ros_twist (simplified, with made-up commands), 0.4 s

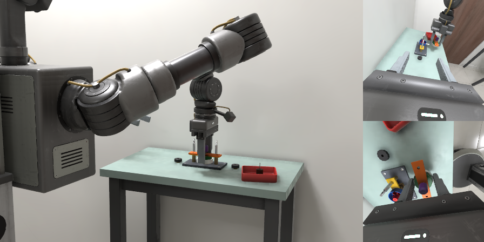R 487 -302 49, 0 0 -100, -99 -11 0, 48. L 541 -37 132, 11 -96 -26, -99 -11 0, 70. Base. Camera -719 -887 379, 86 48 -16, 48 -87 1

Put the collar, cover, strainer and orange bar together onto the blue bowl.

right_twist: {linear: {x: 0.139, y: 0.068, z: 0.092}, angular: {x: -0.01, y: 0.00, z: 0.00}}
right_gripper: {position: 0.043}
left_twist: {linear: {x: 0.000, y: 0.000, z: 0.000}, angular: {x: 0.00, y: 0.00, z: 0.00}}
left_gripper: {position: 0.070}
cmd_vel: {linear: {x: 0.000, y: 0.000}, angular: {z: 0.000}}
